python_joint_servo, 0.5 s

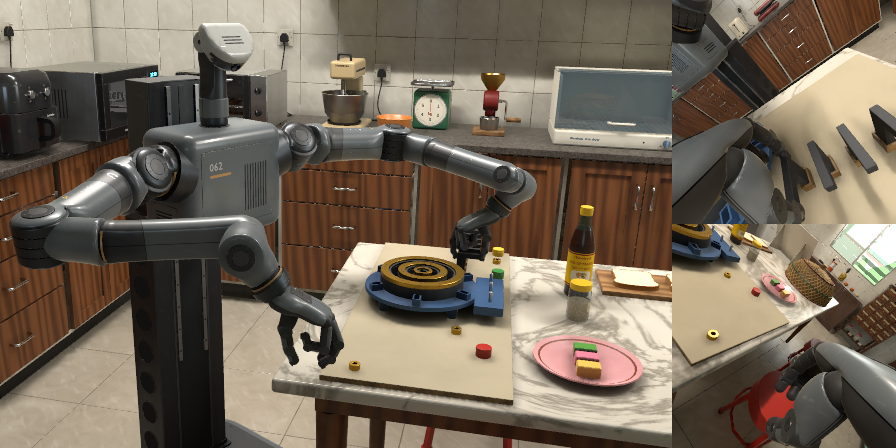R joints 32 78 -31 116 85 -56 -4, 564 -250 123, 0 0 -100, 71 70 0, 30, tips 17 23 123, 26 70 125, 6 70 124, -13 40 66. L joints 44 82 -48 78 115 -111 -135, 444 496 79, 0 1 -100, 81 59 0, 31, tips 15 -14 124, 26 -79 125, 6 -44 65, -13 -41 57. Torso joints 559. Base. Camera 1270 -1042 681, -61 74 -29, 77 64 2
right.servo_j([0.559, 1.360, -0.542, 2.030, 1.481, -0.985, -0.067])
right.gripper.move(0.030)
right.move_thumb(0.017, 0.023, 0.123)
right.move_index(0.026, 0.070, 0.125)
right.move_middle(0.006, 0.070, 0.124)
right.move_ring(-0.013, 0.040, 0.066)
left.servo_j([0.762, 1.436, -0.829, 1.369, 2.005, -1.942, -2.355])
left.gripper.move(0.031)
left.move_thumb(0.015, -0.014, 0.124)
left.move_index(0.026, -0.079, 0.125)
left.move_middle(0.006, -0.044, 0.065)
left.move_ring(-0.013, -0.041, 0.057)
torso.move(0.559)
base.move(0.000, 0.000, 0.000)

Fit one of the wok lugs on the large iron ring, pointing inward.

right.servo_j([0.558, 1.361, -0.542, 2.030, 1.482, -0.985, -0.068])
right.gripper.move(0.031)
right.move_thumb(0.016, 0.023, 0.123)
right.move_ring(-0.013, 0.040, 0.067)
left.servo_j([0.801, 1.521, -0.763, 1.465, 2.117, -2.006, -2.221])
left.gripper.move(0.016)
left.move_thumb(0.022, -0.049, 0.115)
left.move_index(0.023, -0.044, 0.114)
left.move_middle(0.006, -0.045, 0.064)
left.move_ring(-0.013, -0.042, 0.057)
